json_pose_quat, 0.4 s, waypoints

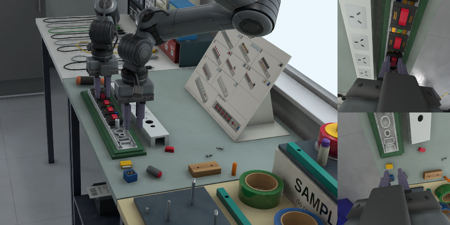R 99 -100 119, 0 0 -100, 100 -1 0, 25. L 100 248 54, 0 -1 -100, -100 1 0, 21. Base. Camera -280 -1317 786, 33 83 -44, 94 -34 5
{"right": {"position": [0.099, -0.100, 0.119], "rotation": [0.002, -0.709, -0.705, 0.001], "gripper": 0.025}, "left": {"position": [0.100, 0.248, 0.054], "rotation": [0.003, 0.705, -0.710, 0.001], "gripper": 0.021}, "base": [0.000, 0.000, 0.000]}

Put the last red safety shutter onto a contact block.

{"right": {"position": [0.099, -0.119, 0.119]}, "left": {"position": [0.102, 0.241, 0.066], "gripper": 0.035}}
